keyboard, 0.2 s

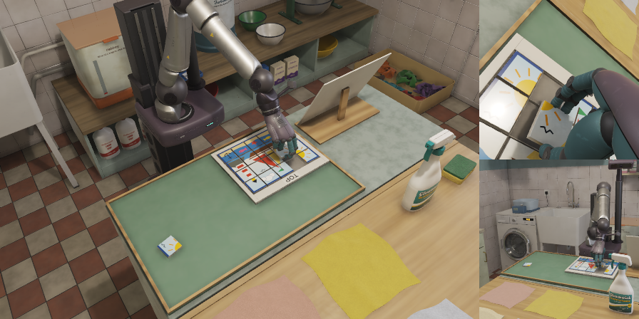R 98 895 944, -4 100 6, 55 7 -83, 45, tips 15 16 124, 24 76 125, 6 76 125, -11 43 56, -22 42 51. Base. Camera 950, -4 70 71, 100 5 0

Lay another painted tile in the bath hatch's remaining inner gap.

> d4 f3 w2 x15
